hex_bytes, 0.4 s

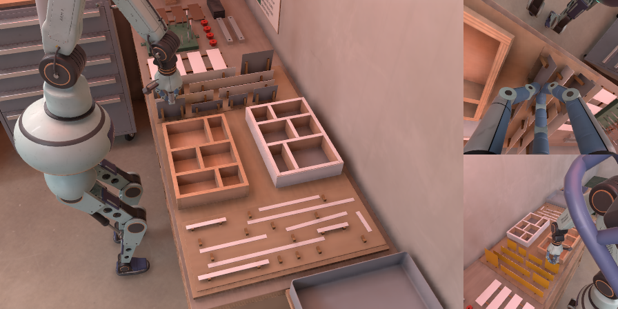R -220 972 1209, -6 98 20, -26 -20 94, 0, tips 0 -9 146, 6 4 146, -6 4 147. Base. Camera 1079, 0 72 70, 100 0 0

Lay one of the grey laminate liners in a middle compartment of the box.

7FA80058D800800800FFF800800800800800800800800800800800800
